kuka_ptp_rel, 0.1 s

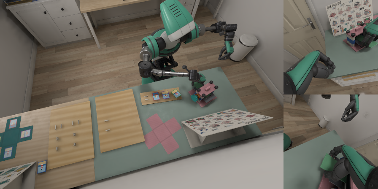R joints -51 145 84 89 129 -65 -47, 553 -11 59, 8 3 -100, -10 99 2, 50, tips 15 14 124, 24 79 125, 6 80 125, -10 43 56, -22 42 51. L joints 79 79 -20 125 93 -88 50, 476 252 133, -1 -31 -95, -100 0 1, 0, tips 13 -43 124, 24 -50 125, 6 -53 125, -10 -41 60, -21 -40 55. Torso joints 96. Base. Camera 881 -622 1021, -40 16 -90, 44 90 -4

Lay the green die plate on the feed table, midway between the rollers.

R: PTP_REL {A1 -0.02, A2 0.28, A3 0.05, A4 -0.61, A5 0.12, A6 -0.23, A7 -0.26}
R: GRIP(35.3)
